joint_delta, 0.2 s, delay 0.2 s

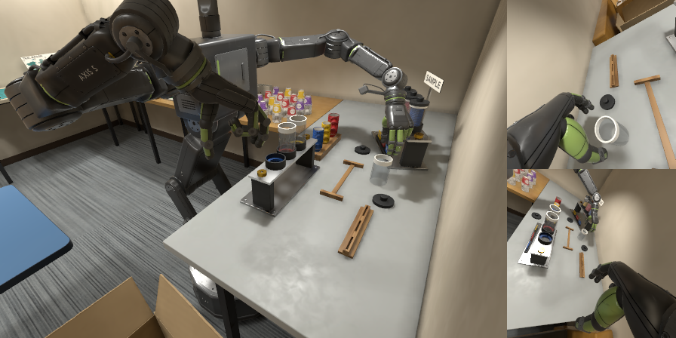R joints 115 82 -92 98 122 -85 -41, 401 -371 366, -1 -1 -100, 46 89 -1, 77, tips 15 1 124, 24 92 125, 6 93 126, -10 40 66, -21 39 59. L joints 95 45 -114 74 128 -42 -49, 576 218 148, 0 0 -100, -50 87 0, 76, tips 15 -2 124, 24 -92 126, 6 -92 125, -10 -40 66, -22 -39 59. Torso joints 465. Base. Camera 683 -685 573, -52 67 -53, 81 58 -6

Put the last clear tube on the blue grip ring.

R499499500500500501500499t500500500i500500500m500500500r500500500l500500500 L485499501503494513499499t500500500i500500499m500500500r500500500l500501500 B500500500
